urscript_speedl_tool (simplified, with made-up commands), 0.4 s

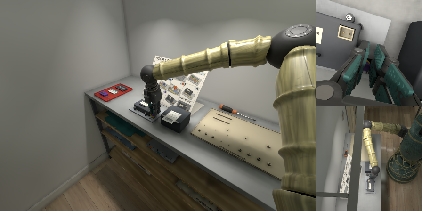R -17 445 613, 10 99 11, 77 -1 -64, 12. Base. Camera 491, 0 55 83, 100 0 0

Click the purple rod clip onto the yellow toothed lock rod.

speedl(in_tool([0.003, -0.001, -0.029, 0.02, -0.04, 0.00]), a=5)
rq_move(254)
set_base([0.000, 0.000, 0.000])
